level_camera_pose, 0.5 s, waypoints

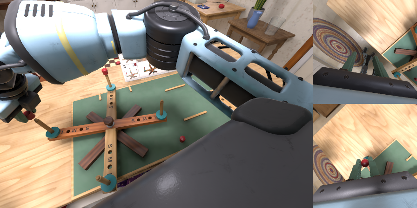R -366 300 204, -43 90 7, 14 -1 99, 22. L -405 289 -48, 1 100 1, 64 -1 77, 49. Base. Head -30 51. Camera 1312, 0 78 62, 100 0 0
R409575301457590507514499599022 L399572238501600501564499577049 B500500500 E500500

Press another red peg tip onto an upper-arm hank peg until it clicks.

R409582301457590507514499599013 E502499
